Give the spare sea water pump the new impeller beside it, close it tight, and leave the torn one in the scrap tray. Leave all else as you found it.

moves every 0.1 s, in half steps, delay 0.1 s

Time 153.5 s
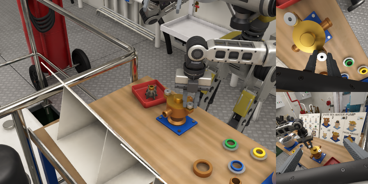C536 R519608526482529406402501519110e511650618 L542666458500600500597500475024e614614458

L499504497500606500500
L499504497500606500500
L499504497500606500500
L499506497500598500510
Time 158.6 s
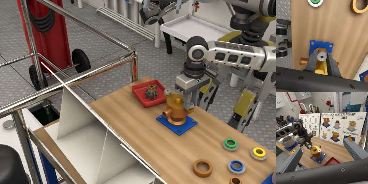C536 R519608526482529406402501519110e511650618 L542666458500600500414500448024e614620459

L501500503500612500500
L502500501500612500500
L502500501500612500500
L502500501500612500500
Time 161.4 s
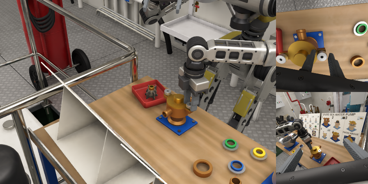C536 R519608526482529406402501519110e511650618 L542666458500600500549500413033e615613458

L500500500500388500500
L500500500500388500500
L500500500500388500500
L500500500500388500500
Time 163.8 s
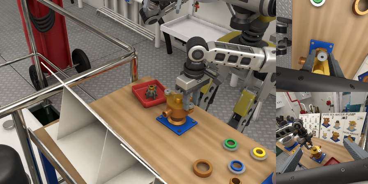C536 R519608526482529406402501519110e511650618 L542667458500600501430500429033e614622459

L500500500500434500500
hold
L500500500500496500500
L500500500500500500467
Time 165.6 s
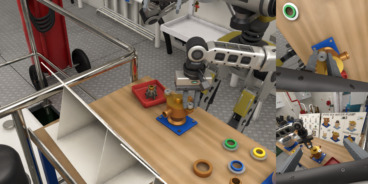C536 R519608526482529406402501519110e511650618 L542667458500600500400500507024e614620459

L503500502500612500500
L503500502500612500500
L503500502500612500500
L503500502500612500500
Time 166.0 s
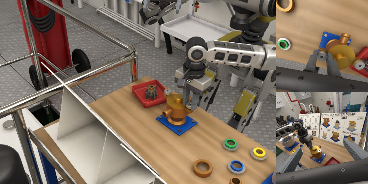C536 R519608526482529406402501519110e511650618 L542667458500600500438500579024e614618459

L503500502500614500500
L503500502501614498500
L504500500498612499500
L504500500498612499500
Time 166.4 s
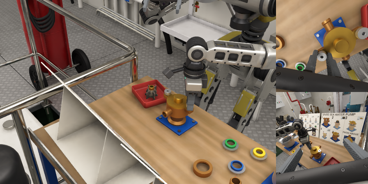C536 R519608526482529406402501519110e511650618 L542667458500600500517500599024e614617458

L503502499498612499500
L503502499498612499500
L503502499498612499500
L503502499500612500500
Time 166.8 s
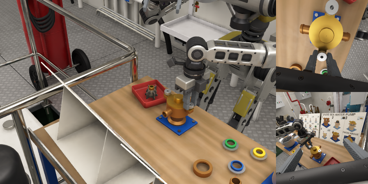C536 R519608526482529406402501519110e511650618 L542667458500600500584500554024e614615458

L503502499500612500500
L503502499500612500500
L501502498500612500500
L501502498498612499500
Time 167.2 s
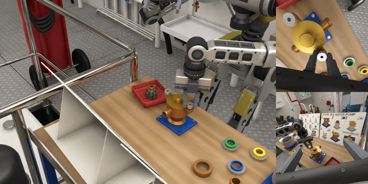C536 R519608526482529406402501519110e511650618 L542667459499600500597501474024e615614458

L501502498498612499500
L501502498500612500500
L500502500500604500510
L500502500498566499509
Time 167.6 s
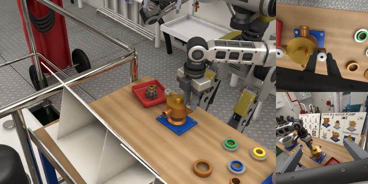C536 R519608526482529406402501519110e511650618 L542667458500600500546501411024e615614458

hold
L500498500500504500500
L500498500500494500500
L500500500500454500500
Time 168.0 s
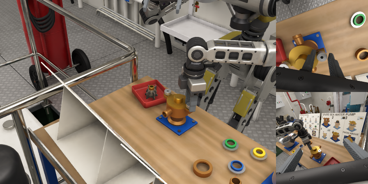C536 R519608526482529406402501519110e511650618 L542667458500600500518500402033e615613458

L499500502500412500500
L500500500500392500500
L500500500500388500500
L500500500500386500500
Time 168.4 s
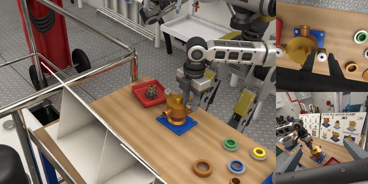C536 R519608526482529406402501519110e511650618 L542667458500600500565500424033e614614458

L500500500500388500500
L500500500499388502500
L500500500499388502500
L500500500500388500500
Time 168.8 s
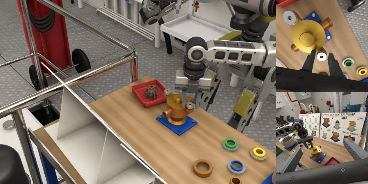C536 R519608526482529406402501519110e511650618 L542667458500600500600500498033e614615458

L500500500500388500500
L500500500500388500500
L500500500500388500500
L500500500500388500500
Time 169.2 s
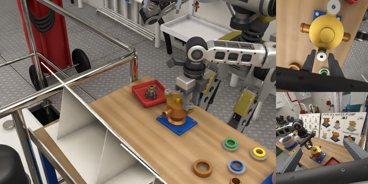C536 R519608526482529406402501519110e511650618 L542667458500600500569500572033e614616458

L500500500499388502500
L500500500499388502500
L500500500500388500500
L500500500500388500500
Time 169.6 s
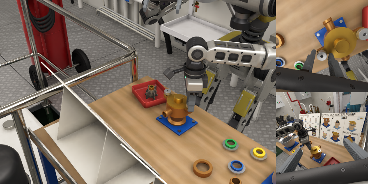C536 R519608526482529406402501519110e511650618 L542667458500600500493500600033e614617458

L500500500500388500500e500500500
L500500500500388500500
L501500498500388500500
L500502500500388500500
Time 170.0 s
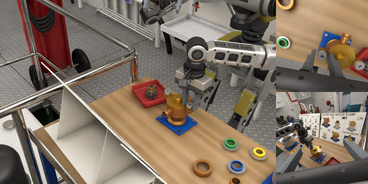C536 R519608526482529406402501519110e511650618 L542667458500600500415500553033e614618459

L500500500500388500500
L500500500500388500500
L500500500500388500500
L500500500500388500500
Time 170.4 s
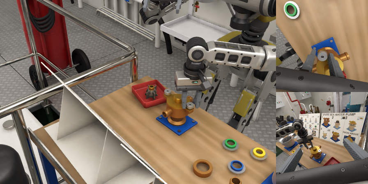C536 R519608526482529406402501519110e511650618 L542667458500600500401500483033e614620459

L499500502500388500500
L499500502500388500500
L500500500500394500500
L500500500500434500500
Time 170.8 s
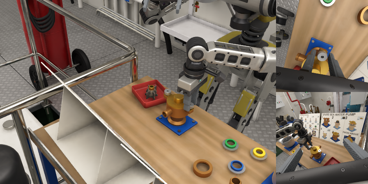C536 R519608526482529406402501519110e511650618 L542667458500600500446500416033e614622459

L500500500500476500500
hold
L500500500500500500467
hold
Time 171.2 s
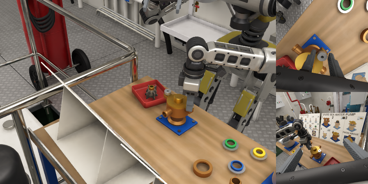C536 R519608526482529406402501519110e511650618 L542667458500600500473500404033e614622460

hold
hold
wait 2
L500500500500546500500
L500500500500594500500
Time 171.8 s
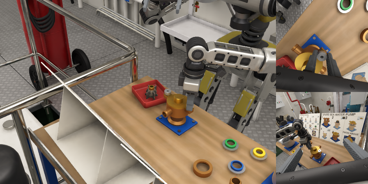C536 R519608526482529406402501519110e511650618 L542667458500600500470500405025e614622460

L502500501500612500500
L502500501500612500500
L502500501500612500500
L502500501501612498500
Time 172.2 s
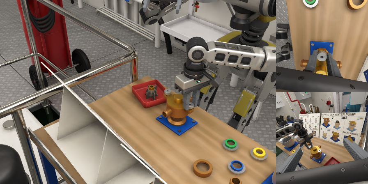C536 R519608526482529406402501519110e511650618 L542667458500600500406500467025e614620459

L502502501500612500500
L502502501500612500500
L502502501500612500500
L502502501500612500500
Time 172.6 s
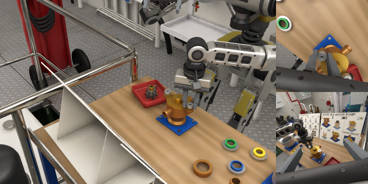C536 R519608526482529406402501519110e511650618 L542667458500600500407500538025e614619459

L502502501498612499500
L502502501498612499500
L503502502500612500500
L503502502500612500500
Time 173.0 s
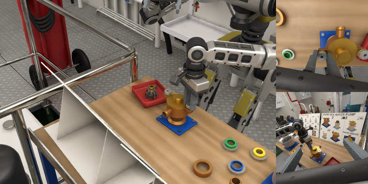C536 R519608526482529406402501519110e511650618 L542667458500600500465500594025e614617458

L502502501498614499500
L502502501498614499500
L503502499498612499500
L503502499498612499500
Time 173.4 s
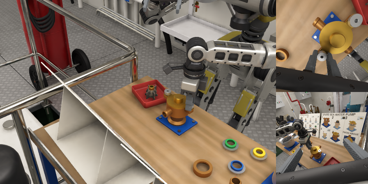C536 R519608526482529406402501519110e511650618 L542667458500600500547500588025e614616458

L503502499498612499500
L503502499500612500500
L503502499500612500500
L503502499500612500500
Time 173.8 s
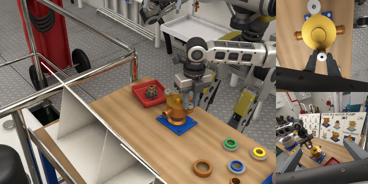C536 R519608526482529406402501519110e511650618 L542667458500600500597500525025e614615458

L503502499500612500500
L503502499500612500500
L501502498500612500500
L500502500500612500500
